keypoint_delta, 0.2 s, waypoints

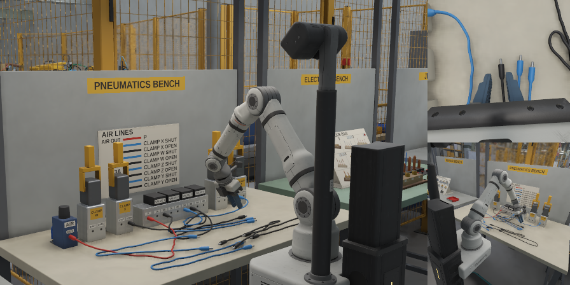R 96 570 2142, 39 87 31, 64 -1 -77, 24. Base. Camera 633, 0 15 99, 100 0 0

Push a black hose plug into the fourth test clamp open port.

R513530505501501498500500496 B500500500
